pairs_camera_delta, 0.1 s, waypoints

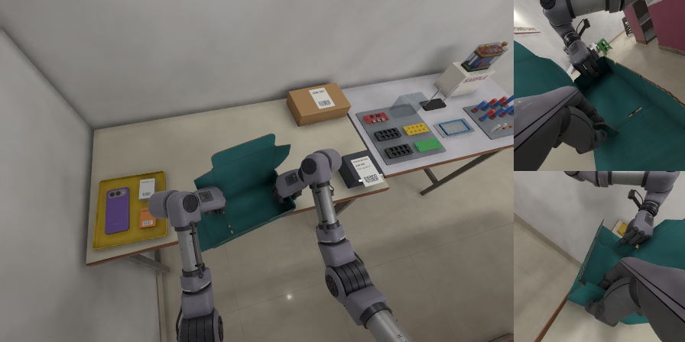R 105 98 841, 1 45 89, -97 23 -11, 6, tips 24 34 124, 21 54 123, 5 57 122, -12 59 117, -28 42 56. L -131 135 803, 3 40 92, -90 42 -16, 0, tips 14 -39 123, 21 -49 125, 5 -46 62, -12 -43 56, -28 -40 50. Base. Camera 1634, 5 -48 -88

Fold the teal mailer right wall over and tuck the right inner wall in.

R: position x=+0 y=+9 z=+12 rotation rx=-1.6 ry=+0.7 rz=+0.8 grip=-6 thumb thumb_x=+1 thumb_y=+21 thumb_z=-8 index index_x=-1 index_y=-8 index_z=-4 middle middle_x=+0 middle_y=-8 middle_z=-5 ring ring_x=+1 ring_y=-7 ring_z=-3 little little_x=+0 little_y=+0 little_z=+2 | L: position x=+0 y=+4 z=+4 rotation rx=-0.4 ry=-0.1 rz=-0.1 grip=+1 thumb thumb_x=+8 thumb_y=-22 thumb_z=-10 index index_x=-1 index_y=+18 index_z=-9 middle middle_x=+0 middle_y=+1 middle_z=+1 ring ring_x=+0 ring_y=+0 ring_z=+0 little little_x=+0 little_y=+0 little_z=+0 | base forward=+0 left=+0 turn_left=+0.1
